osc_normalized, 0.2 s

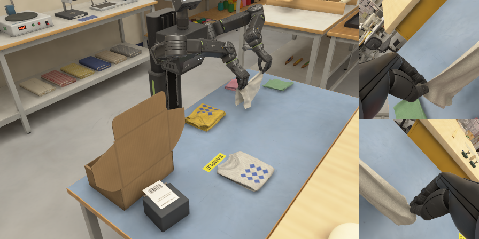R 485 -70 148, -1 0 -100, 100 6 -1, 0, tips 13 31 104, 18 37 104, 3 38 105, -11 38 102, -24 40 92. L 486 154 148, 0 0 -100, -100 4 0, 0, tips 14 -30 104, 18 -42 105, 4 -36 104, -11 -38 102, -23 -40 92. Base. Camera 1176 -1332 882, -56 63 -55, 76 64 -4

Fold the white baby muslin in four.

[0.000, 0.000, 0.000, 0.000, 0.000, 0.000, 1.00, 0.000, 0.000, 0.000, 0.000, 0.000, 0.000, 0.000, 0.000, 0.000, 0.000, 0.000, 0.000, 0.000, 0.000, 0.000, 0.000, 0.000, 0.000, 0.000, 0.000, 0.000, 1.00, 0.000, 0.000, 0.000, 0.000, 0.000, 0.000, 0.000, 0.000, 0.000, 0.000, 0.000, 0.000, 0.000, 0.000, 0.000, 0.000, 0.000, 0.000]
